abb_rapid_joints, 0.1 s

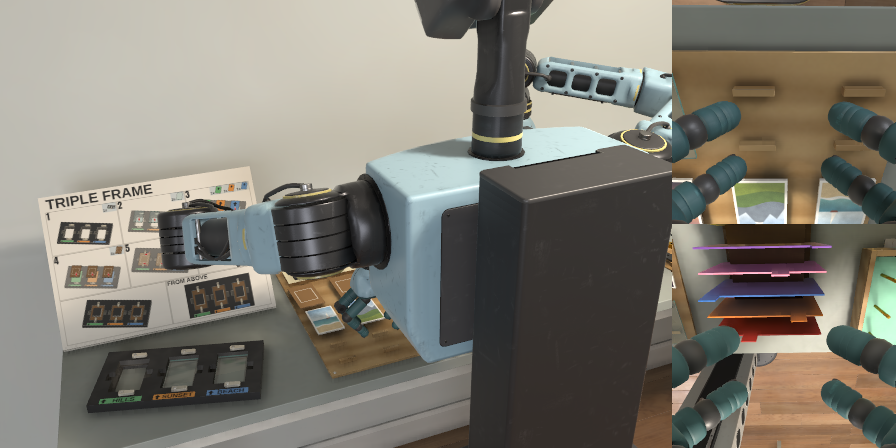R joints 103 68 -88 120 -79 99 -36, 400 -255 241, 0 0 -100, 0 -100 0, 45, tips 19 -31 115, 19 30 114, -19 30 114, -19 -30 114. L joints 71 34 -95 125 69 -87 2, 310 67 47, -2 1 -100, 0 100 1, 45, tips 19 31 115, 19 -31 114, -19 -30 115, -19 31 114. Torso joints 697. Base. Camera -619 423 726, 86 -27 -42, -32 -95 -5
T_ROB_R: MoveAbsJ [102.5,67.6,-88.2,120.2,-79.1,99.2,-36.3], vmax, fine, tool0;
T_ROB_R: g_MoveTo 44.9;
T_ROB_R: Set_thumb [18.6,-30.9,114.8];
T_ROB_R: Set_index [18.6,30.2,114.2];
T_ROB_R: Set_middle [-18.6,30.2,114.2];
T_ROB_R: Set_ring [-18.6,-30.2,114.2];
T_ROB_L: MoveAbsJ [71.0,34.4,-95.3,125.3,69.1,-86.9,2.5], vmax, fine, tool0;
T_ROB_L: g_MoveTo 45.1;
T_ROB_L: Set_thumb [18.6,30.8,114.8];
T_ROB_L: Set_index [18.6,-30.5,114.4];
T_ROB_L: Set_middle [-18.6,-30.3,114.6];
T_ROB_L: Set_ring [-18.6,30.6,114.5];
Set_torso [697.4];
Set_base [0.0,0.0,0.0];

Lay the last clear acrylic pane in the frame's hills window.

T_ROB_R: MoveAbsJ [102.5,67.6,-88.2,120.3,-79.0,99.2,-36.3], vmax, fine, tool0;
T_ROB_R: g_MoveTo 45.2;
T_ROB_R: Set_thumb [18.6,-31.0,114.9];
T_ROB_R: Set_index [18.6,30.4,114.1];
T_ROB_R: Set_middle [-18.6,30.4,114.1];
T_ROB_R: Set_ring [-18.6,-30.4,114.1];
T_ROB_L: MoveAbsJ [68.7,17.0,-95.4,115.6,66.7,-88.4,11.9], vmax, fine, tool0;
T_ROB_L: g_MoveTo 45.2;
T_ROB_L: Set_thumb [18.6,30.1,115.1];
T_ROB_L: Set_index [18.6,-30.7,114.3];
T_ROB_L: Set_middle [-18.6,-30.0,115.0];
T_ROB_L: Set_ring [-18.6,30.8,114.4];
